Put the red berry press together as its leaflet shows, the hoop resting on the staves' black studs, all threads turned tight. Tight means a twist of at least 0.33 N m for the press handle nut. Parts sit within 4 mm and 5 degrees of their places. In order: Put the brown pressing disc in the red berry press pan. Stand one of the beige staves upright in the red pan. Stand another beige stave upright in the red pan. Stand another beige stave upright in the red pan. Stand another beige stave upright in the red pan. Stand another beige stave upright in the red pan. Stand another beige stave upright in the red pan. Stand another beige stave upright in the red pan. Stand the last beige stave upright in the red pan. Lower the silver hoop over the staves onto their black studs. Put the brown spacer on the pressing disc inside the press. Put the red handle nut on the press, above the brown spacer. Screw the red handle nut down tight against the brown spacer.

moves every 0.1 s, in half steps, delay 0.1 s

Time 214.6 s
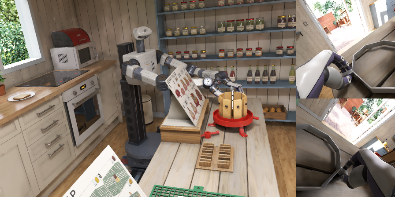C519 R623680666514597479578476442002t515534624i516558625m507545563r490542556l478542551e515633702 L655680708511592461424533556010t515466624i524441625m506441625r490459557l478459551e584644809

R516402522508496494500 L519404527492502504500
R519406525511496493500e507454498 L522408530492502504500
R521408526511496491500 L524408531494502505500
R521408526511496491500 L524408531494502505500
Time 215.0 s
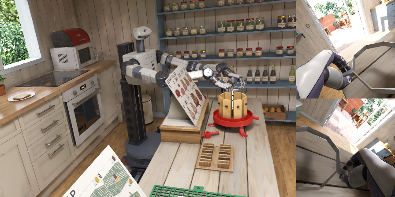C519 R627661670518597485578476442002t515534624i516558625m507545563r490543556l478542551e516625701 L658660712510590458424534556010t515466624i524441625m506442624r490457556l478458551e589638814

R521408528511496491500 L521406532492502506500
R518408529511496491500 L519408533492502506500
R514406530511494491500 L516408535494502505500
R509408530511494491500 L512408535494504505500
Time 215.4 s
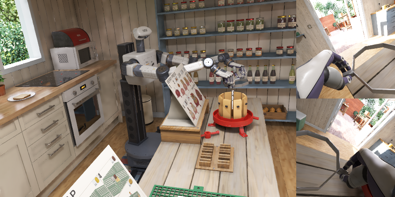C519 R632642676525597493578476443002t515534624i516558625m507545563r490543556l478542551e519616703 L663641719506588453424534555009t515466624i524441625m506442624r490457556l478458551e592630817

R502410532511496491500 L505408537492504504500
R497408535511496491500 L500408540492502506500
R493410536513496493500e494458498 L495412542494502506500
R489410536513496492500 L491408543492502504500
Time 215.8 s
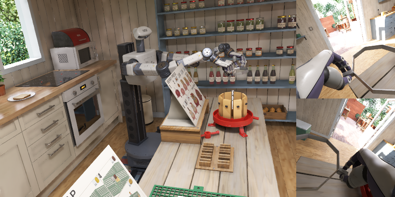C519 R633625683530595501579475443002t515534624i516558625m507545563r490543556l478542551e519608704 L664625725502586450424534555009t515466624i524441625m506442624r490457556l478458551e595623821

R484412537511496491500 L486414544494502505500
R480414538511496493500 L482414545494502505500e510468535
R477416539511494493500 L477414545494502505500
R472416542511494493500 L475416547492502504500
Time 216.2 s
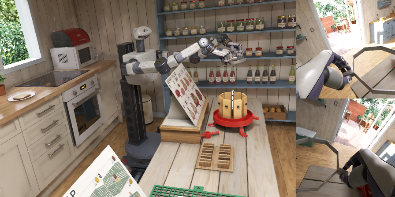C519 R630604692536593511579476444002t515534624i516558625m507545563r490543556l478542551e518601702 L661604735498584445423534555009t515466624i524441625m506442624r490457556l478458551e597616827

R470418543511496493500 L473418546492502506500
R468418542511496493500e486468491 L471420545494502506500
R468420540511496493500e485468493 L469418545494502505500
R468418540511496493500e488466498 L470418547494502505500
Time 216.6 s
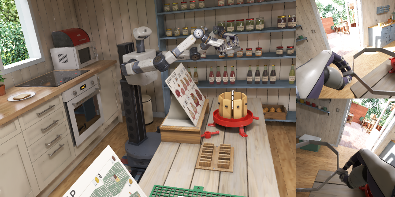C519 R624587701541589519579476444002t515534624i516558625m507545563r490543556l478542551e515596701 L655587744495581441423534554009t515466624i524441625m506442624r490457556l478458551e598611833

R471426539511496493500 L473426544494502505500
R475434534508496494500 L478436537495502503500
R483456522506498495500 L484456524497502503500
L492478512
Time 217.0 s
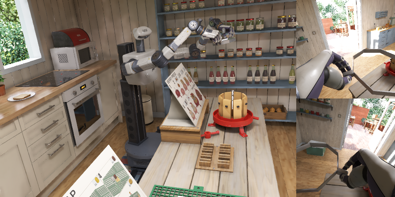C519 R619572709544586526580476445002t515534624i516558625m507545563r490543556l478542551e514589701 L649572753492578438423534553009t515466624i524441625m506442624r490457556l478458551e599604837

R498496499
R501500498
hold
R497492501 L499494502
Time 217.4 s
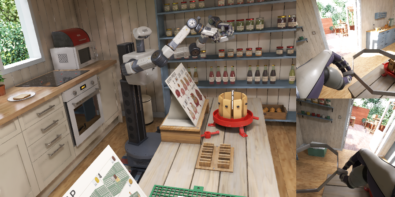C519 R618569710545585527579476444002t515534624i516558625m507545563r490543556l478542551e513588701 L648569754491578438423534554009t515466624i524441625m506442624r490457556l478458551e598603837

R498480499e500480500 L499480502e499482502
R498464499e500464500 L500462500e499464502
R498452499e500454500 L499452502t502483494i498511496m500506498e500454500
R497452501e500454500 L497454501e500456500
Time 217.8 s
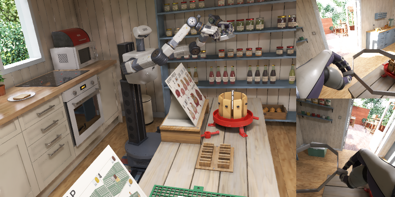C519 R618565710545585527580476445002t515534624i516558625m507545563r490543556l478542551e513585701 L649565754491578438423534554009t515466624i524441625m506442624r490457556l478458551e598599837

R498464499e499462497 L499464502e501466503
R500482500e499482496 L500482500e499480502
hold
hold
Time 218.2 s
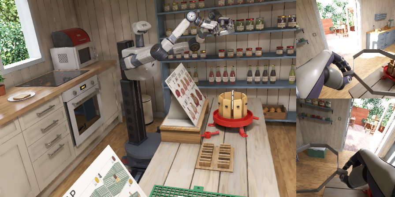C519 R618558710545585527579475445002t515534624i516558625m507545563r490543556l478542551e513577701 L648558754491578438423534554009t515466624i524442625m506442624r490457556l478458551e598592838

L499496502
hold
hold
B500497501
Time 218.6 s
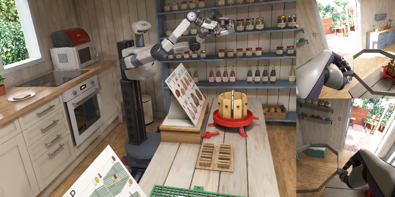C519 R618558710545585527580475445002t515534624i516558625m507545563r490543556l478542551e513577701 L649558754491578438423534554009t515466624i524442625m506442624r490457556l478458551e598592838

B502492502
B504486504
B506479505
B508472507
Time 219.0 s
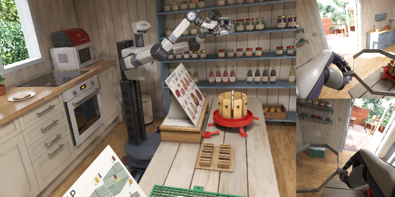C519 R617558709545585527580475445002t515534624i516558625m507545563r490543556l478542551e513577698 L648558753491578438422534553009t515466624i524442625m506442624r490457556l478458551e597592835

B509465508
B511459510
B512454511
R499500497502498501500 B513449513
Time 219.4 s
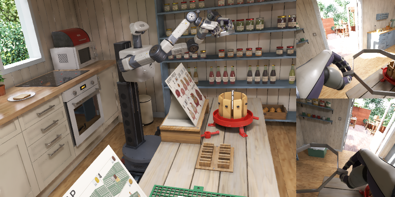C519 R615558698544585528581475447002t515534624i516558625m507545563r490543556l478542551e511577686 L644558743493578438421534551009t515466624i524442625m506442624r490457556l478458551e592592825

B514444514
B514440515
R497498497 B514436515
B514433516
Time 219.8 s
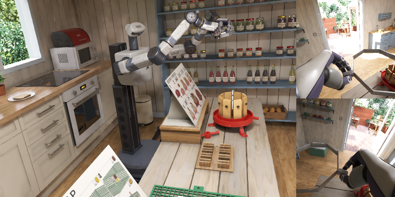C519 R611558682542585531584476451002t515534624i516558625m507545563r490543556l478542551e508577665 L639558728495578438419534548009t515466624i524442625m506442624r490457556l478458551e583592807

B514430517
B513428517
B512427517
B512426518
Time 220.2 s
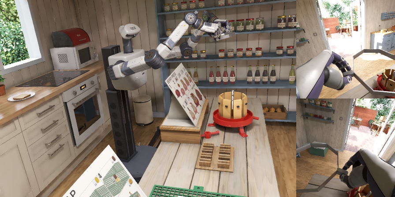C519 R605558661541585533586476455002t515534624i516558625m507545563r490543556l478542551e503577639 L631558708498578437417534544009t515466624i524442625m506442624r490457556l478458551e571592785

B511426518
B509428517
B508429517
B507431517
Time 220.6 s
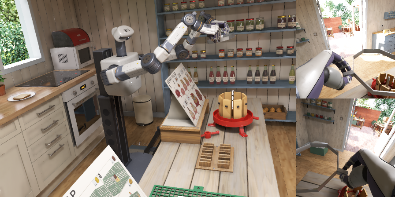C519 R599558639539585535588476459002t515534624i516558625m507545563r490543556l478542551e498577613 L622558688502578438415534540009t515466624i524442625m506442624r490457556l478458551e558592762

B506435516
B505438515
B504441514
B503446512
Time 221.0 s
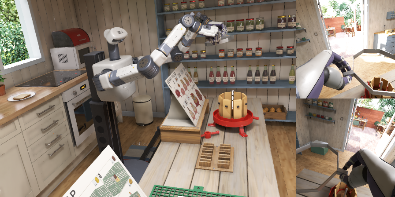C519 R593558620538585537590476464002t515534624i516558625m507545563r490543556l478542551e493577589 L614558670505578438413534536009t515466624i524442625m506442624r490457556l478458551e547592741

B502452511
B502457510
B502463509
B501469508
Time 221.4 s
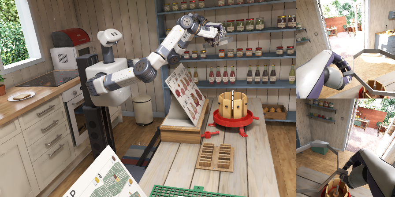C519 R588558606536585538591476467002t515534624i516558625m507545563r490543556l478542551e490577571 L607558656507578438412534533009t515466624i524442625m506442624r490457556l478458551e538592725

B500475506
B500483504
B500490502
hold
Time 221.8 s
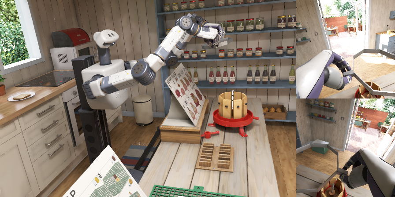C519 R586558598536585539592476468002t515534624i516558625m507545563r490543556l478542551e488577562 L604558649508578438411534531009t515466624i524442625m506442624r490457556l478458551e533592716

hold
hold
hold
hold
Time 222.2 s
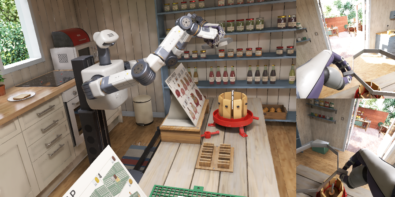C519 R586558599535585539592476469002t515534624i516558625m507545563r490543556l478542551e488577561 L604558649508578438411534531009t515466624i524442625m506442624r490457556l478458551e533592716

hold
hold
hold
R490520497 L490520497
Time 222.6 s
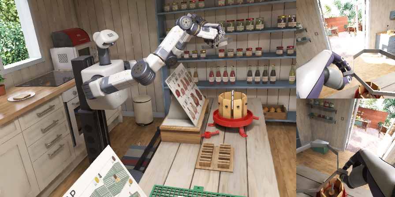C519 R586558598535585539592476469002t515534624i516558625m507545563r490543556l478542551e488577561 L604558649508578438411534531009t515466624i524442625m506442624r490457556l478458551e533592716

R482544492 L482544492
R477570486 L476568488
R478582485 L478582485
R490588480 L489588482
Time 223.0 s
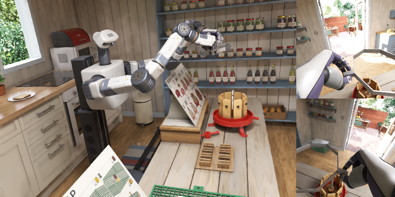C519 R582568597536585539592476468002t515534624i516558625m507545563r490543556l478542551e487585555 L600568647508578438411534531009t515466624i524442625m506442624r490457556l478458551e533600719

R505588477 L505588477
R522586471 L521586473
R535582469e495542490 L533582469
R544578468e499532497 L543578470
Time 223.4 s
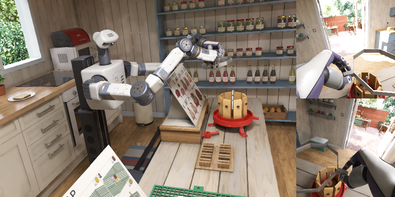C519 R584587591536585539592476469002t515534624i516558625m507545563r490543556l478542551e484599548 L602587642508578438411534531009t515466624i524442625m506442624r490457556l478458551e531613721

R548574469500498500500 L548574469
R550572470 L550572470
R550570468 L550570470500498500500
R545568470 L544570472
